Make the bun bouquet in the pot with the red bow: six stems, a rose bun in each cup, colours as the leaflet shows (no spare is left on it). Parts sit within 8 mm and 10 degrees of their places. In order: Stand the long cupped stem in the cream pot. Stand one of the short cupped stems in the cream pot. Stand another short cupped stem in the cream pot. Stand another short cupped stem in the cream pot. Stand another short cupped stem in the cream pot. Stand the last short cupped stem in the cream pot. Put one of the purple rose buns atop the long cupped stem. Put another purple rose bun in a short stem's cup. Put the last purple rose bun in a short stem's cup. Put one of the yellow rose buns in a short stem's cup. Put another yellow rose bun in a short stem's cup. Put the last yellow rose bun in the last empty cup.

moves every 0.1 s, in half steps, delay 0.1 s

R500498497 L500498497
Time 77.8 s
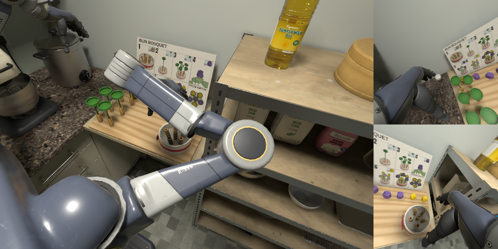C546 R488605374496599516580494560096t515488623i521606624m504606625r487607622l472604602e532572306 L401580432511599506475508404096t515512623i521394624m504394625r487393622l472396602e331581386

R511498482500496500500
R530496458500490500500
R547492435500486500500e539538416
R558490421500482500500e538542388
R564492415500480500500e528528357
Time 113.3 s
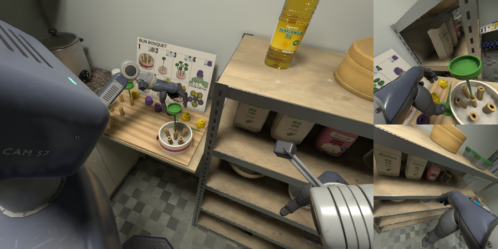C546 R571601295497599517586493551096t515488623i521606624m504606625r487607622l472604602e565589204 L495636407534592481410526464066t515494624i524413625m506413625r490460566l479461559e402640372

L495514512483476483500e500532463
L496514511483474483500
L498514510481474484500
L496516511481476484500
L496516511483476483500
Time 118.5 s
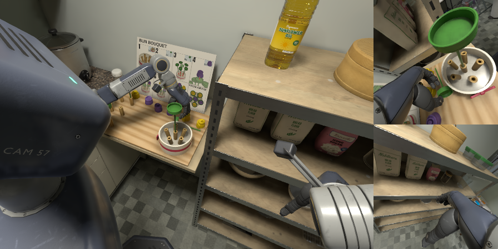C546 R571601295497599517586493551096t515488623i521606624m504606625r487607622l472604602e565589204 L496649411482598501404482523028t515475625i524432626m506432625r490460566l479461559e415621390

L499500498
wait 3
L502512499t500496499i500502499m500502499
L503526497t501492498i499504499m500504499r500500498l500500499e502504499
L500528497t500498500i500501500m500501500r499500500l501500500e500506497
L496522498t500496500i500502500m500502500r500500499l500500499
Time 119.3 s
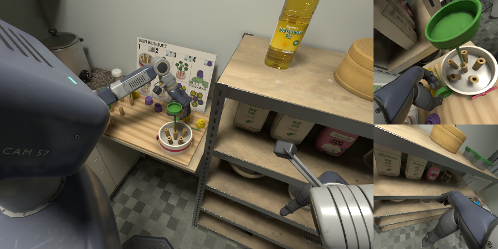C546 R571601295497599517586493551096t515488623i521606624m504606625r487607622l472604602e565589204 L497653411482598501404482523020t516470623i523435625m506435625r490460565l478461559e415622390

L496512498t499503501i500499501m500499501r500500501l500500501
L497502500501500502500i500499500
Lm500499500
Lt500495500i500505500m500505500
Lt500495500i500504500
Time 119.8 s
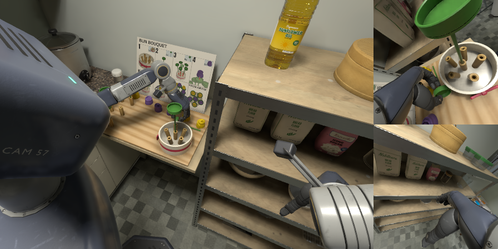C546 R571601295497599517586493551096t515488623i521606624m504606625r487607622l472604602e565589204 L496655411481598501404482523023t515472624i523434625m506434626r490460566l478461560e415623389

Lt500495500i500505500m500505500
Lt500498500i500501500m500501500
Lt501494498i500503499m500503498r500500499l501500499
Lt500499500i500501500m500501500r500500499l501500500
Lt500496499i500503499m500503499l500500499
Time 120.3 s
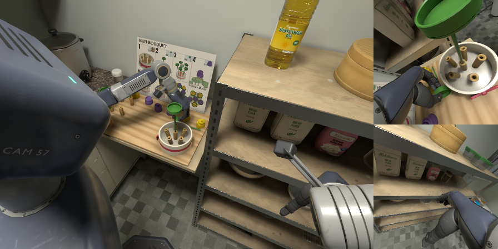C546 R571601295497599517586493551096t515488623i521606624m504606625r487607622l472604602e565589204 L496655411481598501404481523011t515466624i524439625m506440625r490460566l479461560e415623389

Lt501492498i499504499m500505499r500500497l500500498
L493498501t501489497i499505499m500505498l501500497
L483498504m500505498r500500497
L471498506i499505499r500500497l501499497
L461498507
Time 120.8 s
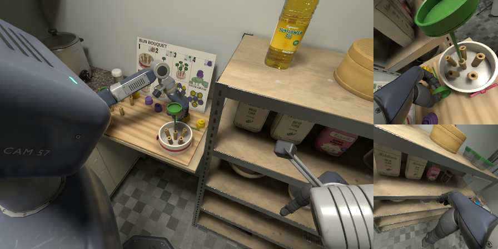C546 R571601295497599517586493551096t515488623i521606624m504606625r487607622l472604602e565589204 L494655412481598501404482523008t515464624i523441625m506441625r490460562l479461556e413623388

L457498508t500492498i500504499r500500497l500500498
L457498508t500493498i500503499m500503499r500499497l500500498
L463500506t500494498i500502499
L470502502t500495498i500501499m500502499l500499499
L480502501t500496499m499502500r500499500
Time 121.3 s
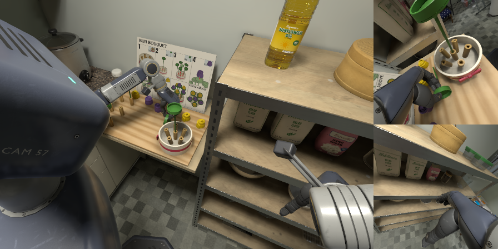C546 R571601295497599517586493551096t515488623i521606624m504606625r487607622l472604602e565589204 L484655414482598501404482523009t515465624i524441625m507441625r490459558l479460553e407624386

L490500501t500495499l500499501
Lt501491497i499504499m499504498l500499500
L499498498t501490497r499499499l500499499
Lt501491497m500504498
Lt500496499i500502500m500502500r500500499
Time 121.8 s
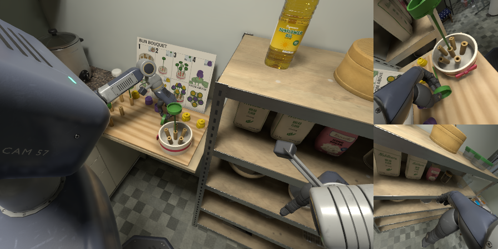C546 R571601295497599517586493551096t515488623i521606624m504606625r487607622l472604602e565589204 L482655414481598501404482523008t515465624i523441625m506441625r490458558l478459553e405625385

Lt500501500i501500500m500500501r501501501l500501501
Lt500502500i500498500m500499500
Lt500503500i500497500m500497500l500500501
Lt500503500i500496500m500496500
Lt500504500m500495500
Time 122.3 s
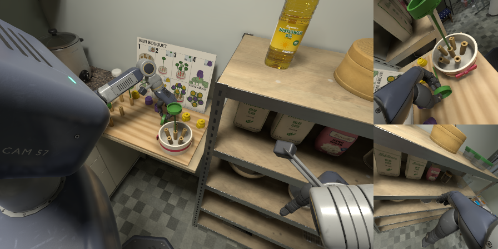C546 R571601295497599517586493551096t515488623i521606624m504606625r487607622l472604602e565589204 L482655414481598501404482523014t515468624i524438625m506439625r491459558l478459553e405625385

Li500498500r499500503l500500502
Lr499501504
L500486497t500503500i500497500m500497500r500501504l501502503
L504466499r500500504l501502503
L506460500497492497500t500508500i500492500m500493500r500500502l500500502e502480511
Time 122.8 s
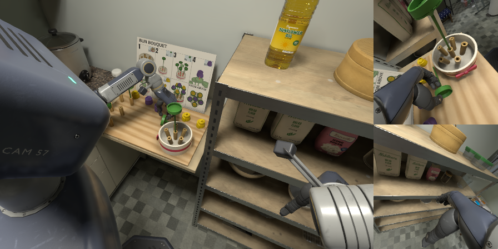C546 R571601295497599517586493551096t515488623i521606624m504606625r487607622l472604602e565589204 L482653414481598501404481523023t515472624i524434625m506433625r490460563l478460556e406623386

L502470499493480492500t500515500i500485500m500486500r500500502l500500502e493492501
L497482500491472489500t500519500i500481500m500482500r500500502l500500502e487508490
L496492501490468488500
L493498501491466489500
L493500501491466489500
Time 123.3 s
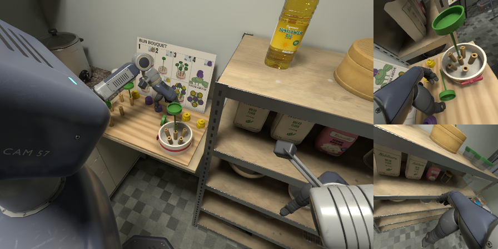C546 R571601295497599517586493551096t515488623i521606624m504606625r487607622l472604602e565589204 L483647414490599491400490502063t515492624i524414625m506414625r490460566l478461559e402625383

L494500500490468488500
L494500500490468488500
L493500501491466489500
L493502501491466489500e485522473
L493502498491468489500
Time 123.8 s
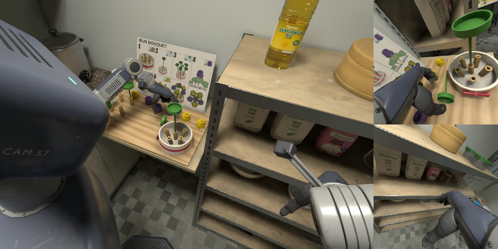C546 R571601295497599517586493551096t515488623i521606624m504606625r487607622l472604602e565589204 L482648414505598481404499470065t515493624i524413625m506413625r490460566l478461559e398632376

L493502498491468489500
L493502498491468489500
L493502498491468489500
L493502498491468487500
L493502498490466488500e494526466
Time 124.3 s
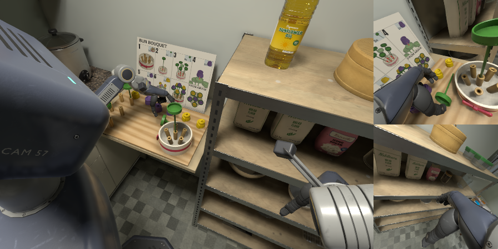C546 R571601295497599517586493551096t515488623i521606624m504606625r487607622l472604602e565589204 L481648414523594476418505442065t515493624i524413625m506413625r490460566l478461559e397641367

L493502498491466489500
L493502498491468489500
L493502498491468489500
L493504498491468489500
L493504498491468489500
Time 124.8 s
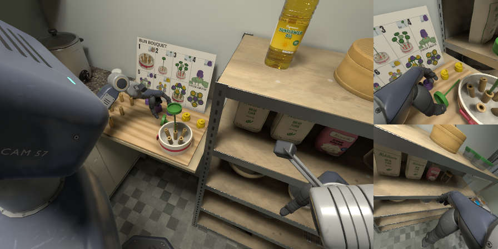C546 R571601295497599517586493551096t515488623i521606624m504606625r487607622l472604602e565589204 L480649414540589478441506419065t515493624i524413625m506413625r490460566l478461559e397648357

L493504498490466488500
L495506497490468488500e513524463
L495508497491468489500
L495512497492472491500e540534458
L495520497493478492500e553540454
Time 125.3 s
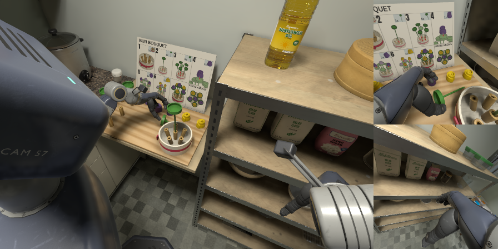C546 R571601295497599517586493551096t515488623i521606624m504606625r487607622l472604602e565589204 L479650414554582484467503406065t515493624i524413625m506413625r490460566l478461559e401654348

L497520497496486495500e541528465
L497510497e518510484
Le504502499
L497500500
hold
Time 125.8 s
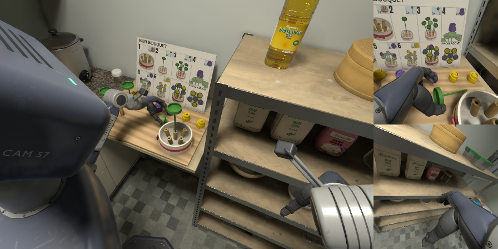C546 R571601295497599517586493551096t515488623i521606624m504606625r487607622l472604602e565589204 L479654414559580488478501402065t515493624i524413625m506413625r490460566l478461559e409660341

hold
hold
hold
L497514497500498500500t500498500i500502500m500501500e520508483
L496528495e539518466
L495530494499498498500e541518462
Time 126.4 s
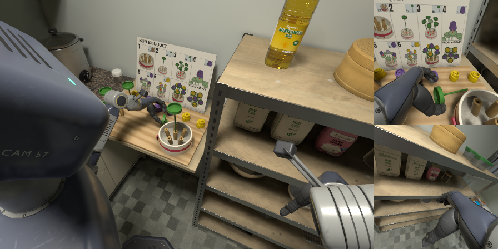C546 R571601295497599517586493551096t515488623i521606624m504606625r487607622l472604602e565589204 L479656414559580488479501402064t515493624i524414625m506414625r490460566l478461559e411661339

L495526494t500495500i500505500m500504500e534512468
L497518497t500489500i500511500m500512500e523508480
L499508498t500495500i500502500m500502500r500500499l501500500
L497502500t500501500i499500500m501500500r500501500
Lt500496500i499502500m500501499r500500499
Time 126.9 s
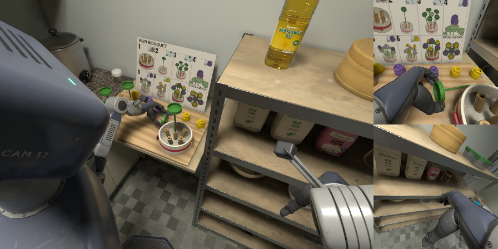C546 R571601295497599517586493551096t515488623i521606624m504606625r487607622l472604602e565589204 L478661413560579488479501402054t515488624i524419625m506418626r490460566l479461559e419664333

Lt500492500i499506500m500505499r500500497l500500498
L499500498t501488499i500507500m500506499
Lr500500497l501500497
L499496498t500488498i500507499m500506499r500500497
L499478498r500500497l501500498
L499460498i499507499r500500497l500500498e489494528
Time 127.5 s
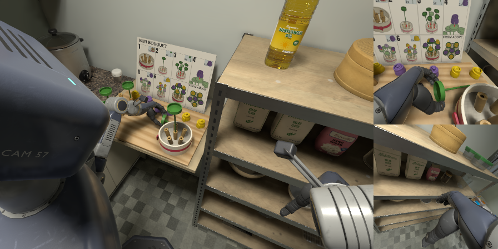C546 R571601295497599517586493551096t515488623i521606624m504606625r487607622l472604602e565589204 L479660413560579488479500402051t515486624i524420625m506420625r490460561l479460556e418663334

L499454498r500500497l500500498e486492533
L499458498e482490534
L497474500t501488499r500499498l500499498e487492522
Le495496507
hold
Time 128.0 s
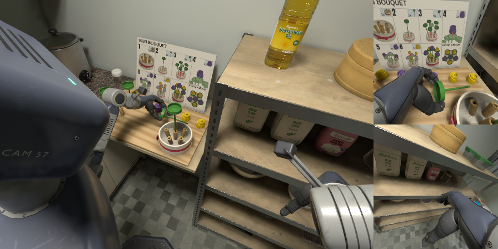C546 R571601295497599517586493551096t515488623i521606624m504606625r487607622l472604602e565589204 L479651413560579488479501402051t514486624i524421625m506420625r490460558l479460553e415661340

Lr499499499l500499499
hold
hold
Lt502488499r500498499
L497500500
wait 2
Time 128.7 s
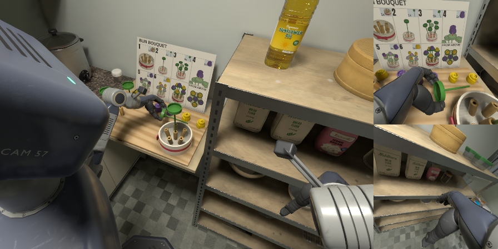C546 R571601295497599517586493551096t515488623i521606624m504606625r487607622l472604602e565589204 L478651413560579488479501402051t515486624i524421625m506421625r490457556l478459551e415661340

hold
L501476504507506502500
L503454510515512503500
L503444513520516504500
L503440513522520504500
L502440506525524505500
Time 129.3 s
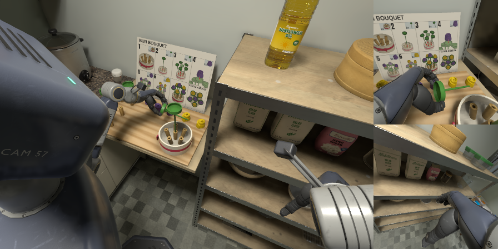C546 R571601295497599517586493551096t515488623i521606624m504606625r487607622l472604602e565589204 L479642416556582492470511405051t515486624i524421625m506421625r490457556l478459551e409657350

L500444500525526505500e473474539
L498450494525526505500e474476531
L494454490525526505500
L494458487525526502500
L494460487525526502500
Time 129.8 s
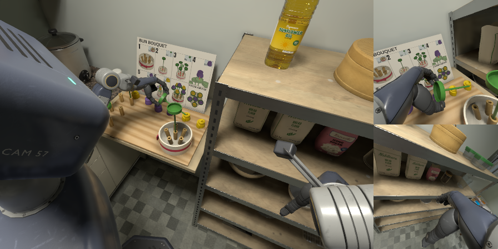C546 R571601295497599517586493551096t515488623i521606624m504606625r487607622l472604602e565589204 L479628415551586499447530421051t515486624i524421625m506421625r490457556l478459551e404651358

L494464487525526502500
L494468487525526502500
L494472490524526500500t500488498l500500499
L494474490524528500500
L494474490526528499500
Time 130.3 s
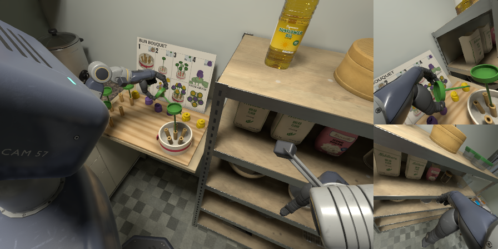C546 R571601295497599517586493551096t515488623i521606624m504606625r487607622l472604602e565589204 L478619413550586507429546446051t515486624i524421625m506421625r490457556l478458551e401648361

L495476488526526499500
L494480487526526499500
L494484487523528499500
L494486487523528499500e492492507
L494486487524528498500
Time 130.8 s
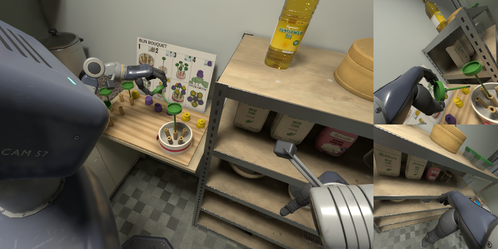C546 R571601295497599517586493551096t515488623i521606624m504606625r487607622l472604602e565589204 L477614410553584514420555475051t515486624i524421625m506421625r490457556l478459551e400647362

L494490487524528498500
L494492484524528498500
L494494484524528498500
L495496485523528496500
L495498485523528496500
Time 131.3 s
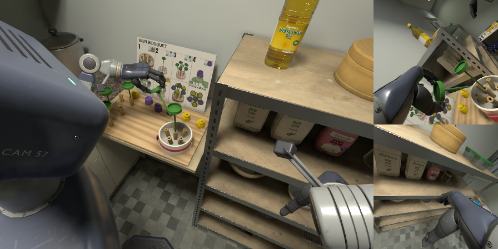C546 R571601295497599517586493551096t515488623i521606624m504606625r487607622l472604602e565589204 L475611407560578518420558514051t515486624i524421625m506421625r490457556l478459551e400646364

L494498484521528497500
L496498483521528497500
L497500484523528496500
L497502484523528496500
L496502483523530496500e499490511
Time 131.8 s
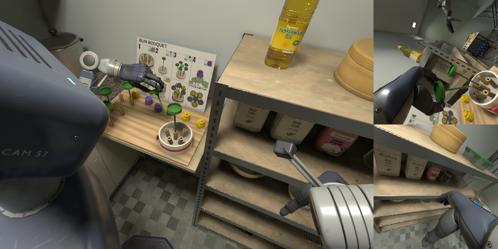C546 R571601295497599517586493551096t515488623i521606624m504606625r487607622l472604602e565589204 L475611403567572517430554546051t515486624i524421625m506421625r490457556l478459551e402645366

L497502481523530496500
L497504484521528497500
L498504483523528499500
L497502484524528498500
L497502481523528496500e498488513
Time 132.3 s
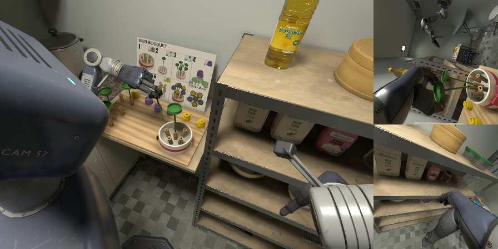C546 R571601295497599517586493551096t515488623i521606624m504606625r487607622l472604602e565589204 L475612398573567513448542574051t515486624i524421625m506421625r490457556l478459551e403643369

L497504481521528497500e481478511
L497504484523528499500e471470512
L497506484524528498500e468466512
L498506483523528496500e475470511
L498508483521528497500e481474511
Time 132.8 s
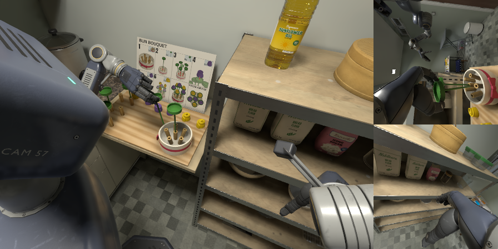C546 R571601295498599517586493551096t515488623i521606624m504606625r487607622l472604602e565589204 L475613394578562507472525593051t515486624i524421625m506421625r490457556l478459551e396635372

L501514486519522497500e484480506
L504520489514516498500e493492501
L502514493
L499504496
L497498497500500500500
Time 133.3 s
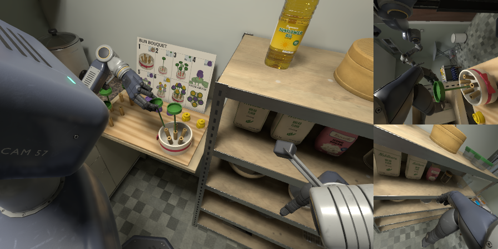C546 R571601295497599517586493551096t515488623i521606624m504606625r487607622l472604602e565589204 L475617391580560503487513598051t515486624i524421625m506421625r490457556l478459551e394633373

hold
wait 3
L503506497
L506512495499500498500
L503512495
L502512496
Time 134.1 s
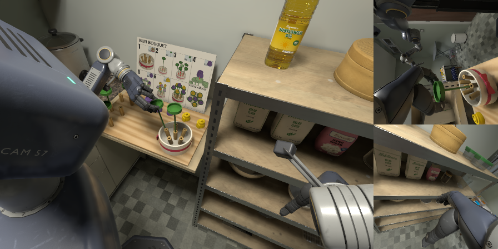C546 R571601295497599517586493551096t515488623i521606624m504606625r487607622l472604602e565589204 L476618390580560502487513598051t515486624i524421625m506421625r490457556l478459551e395634372

L503514497
L503512497
L500506497
hold
hold
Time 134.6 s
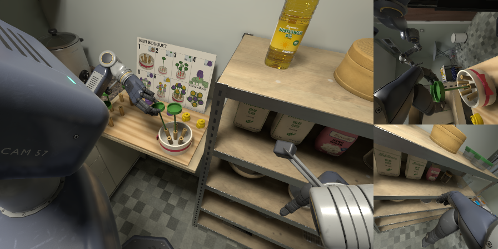C546 R571601295497599517586493551096t515488623i521606624m504606625r487607622l472604602e565589204 L477621390580560502487514598051t515486624i524421625m506421625r490457556l478459551e396636371

L503516497
L507532496t502488499
L507538496500502497500e504520483
L506534495
L502520496500500500500
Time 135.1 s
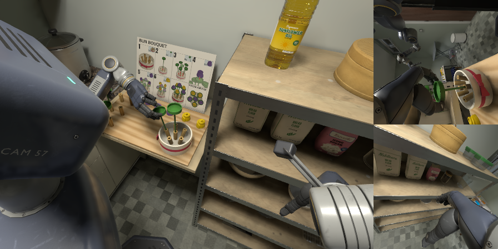C546 R571601295497599517586493551096t515488623i521606624m504606625r487607622l472604602e565589204 L478627390581559502488514598051t515486624i524421625m506421625r490457556l478459551e397640368

hold
hold
hold
Lt500494500i500503500m500503500
Lt499500500i500501500m500501500
Lt500501500i500498500m500498500
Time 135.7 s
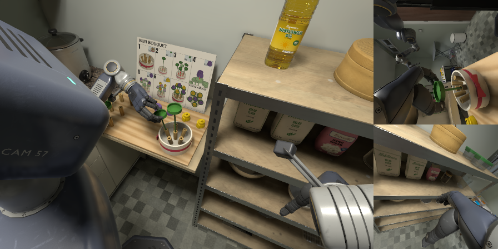C546 R571601295497599517586493551096t515488623i521606624m504606625r487607622l472604602e565589204 L479630390581559502488514598051t515487624i524421625m506421625r490457556l478459551e397641367

Lt500502500i500497500m500497500
Lt500503500i500496500m500496500
Lt500503500i500497500m500497500
Lr500502503l500501503
Lm500499500r500503504
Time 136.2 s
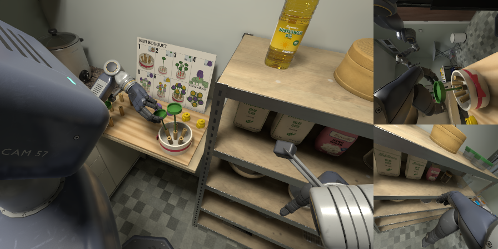C546 R571601295497599517586493551096t515488623i521606624m504606625r487607622l472604602e565589204 L479630389581559502488514598060t515491624i524416625m506416625r490457556l478459551e397641367

L497488500t500502500i500497500m500497500r500500505l501502506
L493470501r500501503l501501503
L483464504498496501500t500502500r500500502
L474470509498492504500r500500502l500500502
L460480521497486508500r500500502e476478502
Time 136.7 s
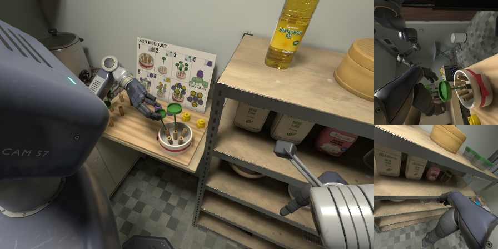C546 R571601295497599517586493551096t515488623i521606624m504606625r487607622l472604602e565589204 L476624391580560503486514598065t515493624i524413625m507413625r490459562l478461556e395638369

L445488531495480512500r500500502e466478495
L435494538493474517500r500500502l501500502e465478490
L433498542492472518500r500500502e467478489
L432500543492470518500e470478489
L433500542492470518500r500501501e471478491
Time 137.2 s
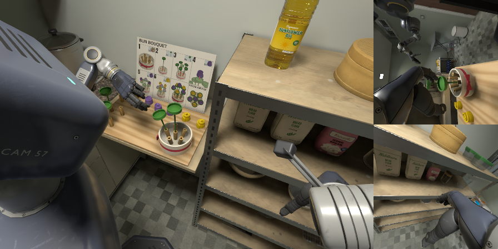C546 R571601295498599517586493551096t515488623i521606624m504606625r487607622l472604602e565589204 L460622401569571515463517591065t515493624i524413625m507413625r490459565l479461559e386632366

L433502542492472518500e472474492
L433502542492472518500e474472494
L433502542493470519500e475470495
L434502543493470519500e477470498
L434502543492470518500e479468500
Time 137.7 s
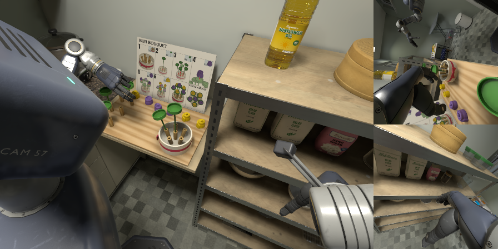C546 R571601295497599517586493551096t515488623i521606624m504606625r487607622l472604602e565589204 L443624413552582525439515577065t515493624i524413625m507413625r490460566l479461559e380626365

L434502543492472518500e482468500
L434502543493472519500e483466502
L434504543493472519500e484466500
L436504542494470518500
L436506542494472518500
